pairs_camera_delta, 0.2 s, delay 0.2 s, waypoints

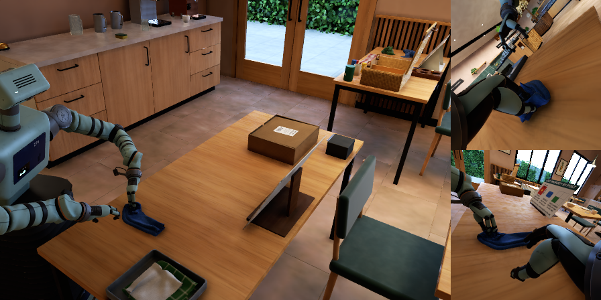R -425 239 1285, -8 49 87, 97 -18 19, 54, tips 8 6 104, 17 76 105, 4 70 105. L -380 230 1482, 4 98 21, -20 -20 96, 1, tips 14 -30 106, 18 -44 106, 5 -44 106. Base. Camera 968, 2 -87 -50

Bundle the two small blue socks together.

R: position x=+0 y=+0 z=+0 rotation rx=+0.2 ry=+0.0 rz=+0.3 grip=-1 thumb thumb_x=+0 thumb_y=-1 thumb_z=-1 middle middle_x=+0 middle_y=+0 middle_z=+0 | L: position x=+0 y=+2 z=+1 rotation rx=+0.1 ry=+0.0 rz=+0.1 grip=-1 thumb thumb_x=+4 thumb_y=-40 thumb_z=-23 index index_x=-3 index_y=+27 index_z=-15 middle middle_x=-1 middle_y=+14 middle_z=-8 | base forward=+0 left=+0 turn_left=+0.0
